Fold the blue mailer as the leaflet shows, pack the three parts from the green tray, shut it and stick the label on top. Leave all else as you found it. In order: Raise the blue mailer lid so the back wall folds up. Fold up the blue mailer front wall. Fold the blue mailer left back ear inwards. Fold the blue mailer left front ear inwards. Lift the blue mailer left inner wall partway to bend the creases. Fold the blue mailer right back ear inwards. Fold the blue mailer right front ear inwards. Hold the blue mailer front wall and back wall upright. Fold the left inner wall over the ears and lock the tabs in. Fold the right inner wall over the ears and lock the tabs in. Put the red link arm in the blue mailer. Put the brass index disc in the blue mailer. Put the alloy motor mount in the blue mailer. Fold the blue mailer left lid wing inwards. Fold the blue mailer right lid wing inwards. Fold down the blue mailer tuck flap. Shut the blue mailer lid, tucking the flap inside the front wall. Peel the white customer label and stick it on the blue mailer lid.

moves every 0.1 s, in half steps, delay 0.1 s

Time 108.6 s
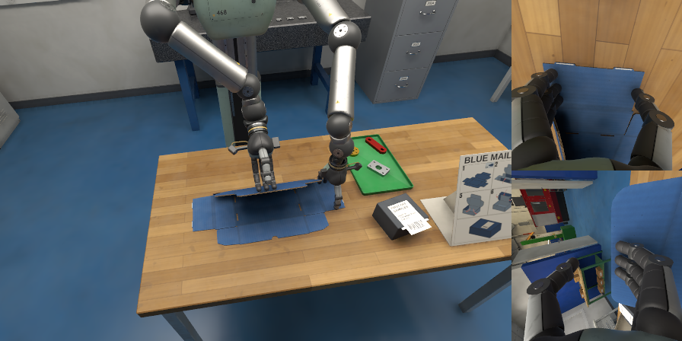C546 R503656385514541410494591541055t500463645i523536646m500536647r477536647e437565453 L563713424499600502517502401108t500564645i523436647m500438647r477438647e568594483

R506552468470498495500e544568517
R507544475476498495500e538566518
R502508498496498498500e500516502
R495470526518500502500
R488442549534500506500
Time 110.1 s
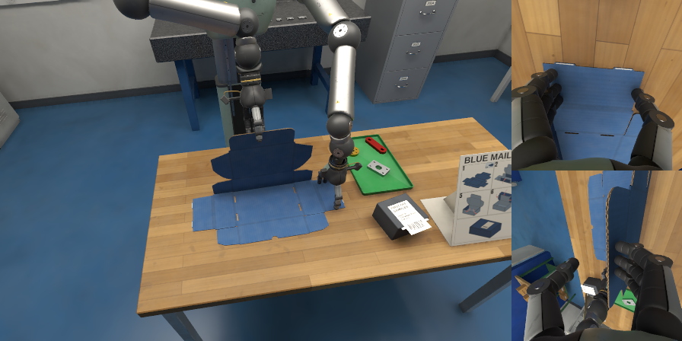C546 R497641425508588453486547587054t500463645i523536646m500535647r477536646e424550453 L563713424499600502517502401108t500564645i523436647m500438647r477438647e567594483

R483522597534500506500e506484505
R484526585528500505500e508490503
R486528571522500504500e508500501
R489528561520500504500
R492524551518500504500
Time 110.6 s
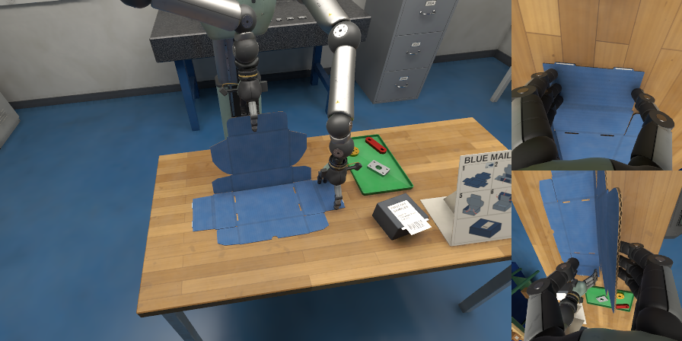C546 R493648450504598478484522596054t500463645i523536646m500535647r477536646e426544454 L563713424499600502517502401108t500564645i523436647m500438647r477438647e568594483

R494514532
hold
R500500502
hold
R500496500 L497520512
R500480500 L497508512t500503500i500499500m500496500r500496500
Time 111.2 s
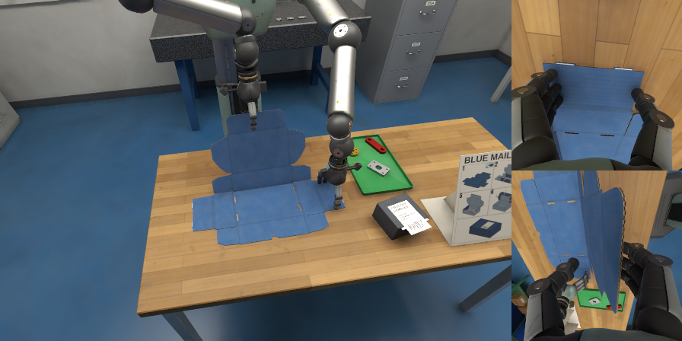C546 R491651457502599486484514598054t500463645i523536646m500535647r477536646e427547453 L563713424499600502517502401108t500564645i523436647m500438647r477438647e568594483

R500458498 L497494512t500504500i500498500m500495500r500495500
R501436492e489456511 L499470508t500504500i500497500m500495500r500495500
R502428484e492434519 L498442504496504498500
R507448458e498452516 L491416509498520500500
R510474431e503484506 L484402520500542500500
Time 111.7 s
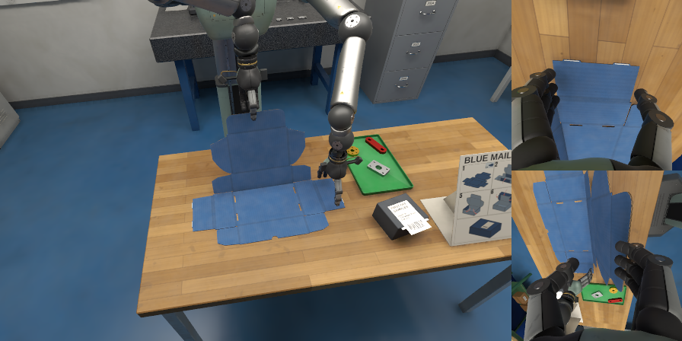C546 R492637453502599486484515598054t500463645i523536646m500535647r477536646e424537456 L562705425500600500513500401120t500569645i523432647m500432647r477432647e575588484

R511490419e508504499 L477408528502568500500
R509500419t500502500i500498500m500498500r500498500e513512495 L468418533502590498500t500497500i500501500m500501500r500501500
R496536445506500501500t500505500i500495500m500495500r500495500e511530489 L463428538502598498500t500494500i500505500m500504500r500504500
R483568472512500501500i500492500m500495500r500492500 L461434540502600500500t500491500i500508500m500508500r500508500e517450510
R476584485514498502500t500505500i500495500m500495500r500495500 L461434542502602500500t500490500i500510500m500510500r500510500e515456512
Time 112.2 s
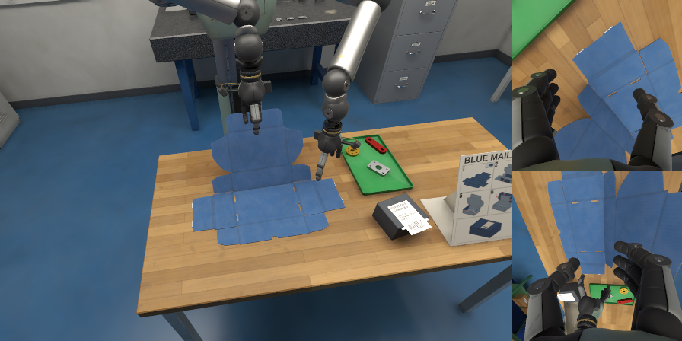C546 R494638435502599488484512598052t500464645i523534647m500534647r477534647e426537456 L556684432500600500450500413116t500567645i523434647m500433647r477433647e584566486

R475584487514498502500t500506500i500495500m500495500r500495500 L463438538502598500500t500492500i500511500m500510500r500511500e503454506
R476586485516500502500t500506500i500496500m500495500r500496500 L470446531502584500500t500494500i500511500m500510500r500510500
R476586485516500504500t500507498i500496499m500496499r500496499 L477462524502560500500t500495500i500504500m500510500r500509500
R476584483514498504500t500502500i500499500m500499500r500499500 L486478513500532500500t500494500i500504500m500504500r500504500
R478582485514498502500t500505499i500498500m500498500r500498500 Lt500493500i500504500m500504500r500504500
